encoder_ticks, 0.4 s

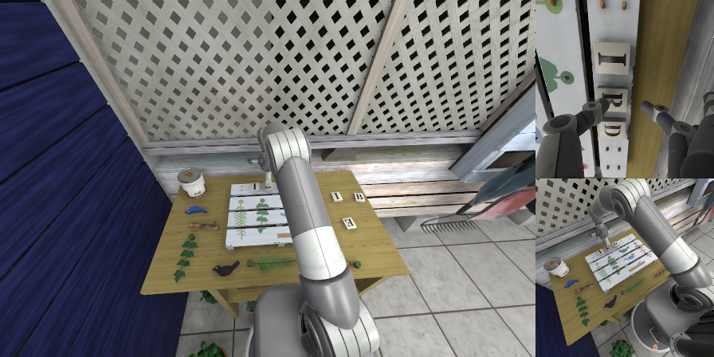R joints -17 50 -12 73 -8 68 -16, 725 112 89, 0 0 -100, 100 0 0, 52, tips 0 -38 176, 30 124 157, 0 37 178, -30 124 158. Torso joints 900. Base. Camera 21 152 809, 70 -4 -71, -6 -100 0
1859,2621,1912,2874,1960,2825,1869,52,0,-38,176,30,124,157,0,37,178,-30,124,158,900,0,0,2048

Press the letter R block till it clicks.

1868,2661,1916,2836,1963,2824,1868,42,0,-34,176,30,125,157,0,32,178,-30,125,157,900,0,0,2048
